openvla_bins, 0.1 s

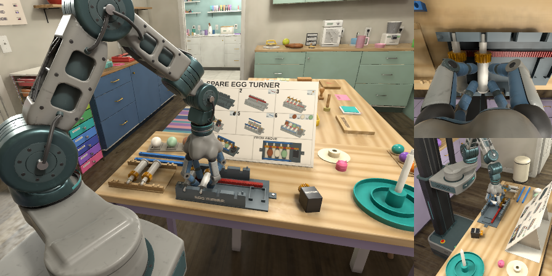R -6 125 751, 4 89 45, 52 37 -77, 39, tips 0 -29 156, 28 0 157, 0 28 157, -29 0 157. Base. Camera 493, -4 -89 -44

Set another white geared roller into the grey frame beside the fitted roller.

128 128 128 128 128 128 72 128 127 129 130 128 128 128 130 128 127 128 128 128 128 128
